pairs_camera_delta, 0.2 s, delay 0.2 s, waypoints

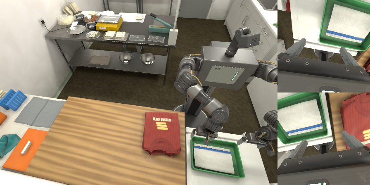R 414 298 944, 3 61 79, -98 -13 14, 110. L 707 335 916, 3 61 79, -98 -13 14, 108. Base. Camera 1143, -3 -61 -79

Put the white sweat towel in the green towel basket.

done
